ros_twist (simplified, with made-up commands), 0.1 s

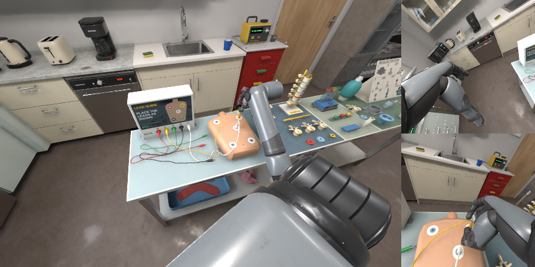R 492 -575 198, 29 22 -93, 67 -74 4, 9, tips 17 28 107, 26 64 109, 6 43 74, -13 41 66. L 522 294 598, 0 0 -100, -100 0 0, 96, tips 17 13 122, 29 -106 123, 6 -107 125, -18 -107 121. Base. Head -36 47. Camera 115 -47 662, 55 -40 -74, -59 -81 0

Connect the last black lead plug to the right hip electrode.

right_twist: {linear: {x: -0.069, y: 0.215, z: -0.014}, angular: {x: -0.51, y: 0.28, z: 0.21}}
right_gripper: {position: 0.009}
right_thumb: {thumb_x: 0.000, thumb_y: 0.000, thumb_z: 0.000}
right_index: {index_x: 0.000, index_y: 0.000, index_z: 0.000}
right_middle: {middle_x: 0.000, middle_y: 0.000, middle_z: 0.000}
right_ring: {ring_x: 0.000, ring_y: 0.000, ring_z: 0.000}
left_twist: {linear: {x: 0.000, y: 0.000, z: 0.000}, angular: {x: 0.00, y: 0.00, z: 0.00}}
left_gripper: {position: 0.096}
left_thumb: {thumb_x: 0.000, thumb_y: 0.000, thumb_z: 0.000}
left_index: {index_x: 0.000, index_y: 0.000, index_z: 0.000}
left_middle: {middle_x: 0.000, middle_y: 0.000, middle_z: 0.000}
left_ring: {ring_x: 0.000, ring_y: 0.000, ring_z: 0.000}
cmd_vel: {linear: {x: 0.000, y: 0.000}, angular: {z: 0.00}}
head: {pan: 0.00, tilt: 0.00}
